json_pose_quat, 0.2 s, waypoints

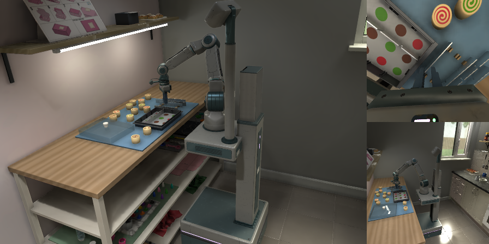R 474 -109 82, 1 1 -100, 72 -70 0, 16. Base. Camera -559 1552 781, 44 -80 -40, -89 -46 -6
{"arm": {"position": [0.474, -0.109, 0.082], "rotation": [0.003, -0.921, -0.390, -0.005], "gripper": 0.016}, "base": [0.000, 0.000, 0.000]}

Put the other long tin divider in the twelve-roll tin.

{"arm": {"position": [0.476, -0.162, 0.082], "rotation": [0.002, -0.970, -0.243, -0.006]}, "base": [0.000, 0.000, 0.001]}
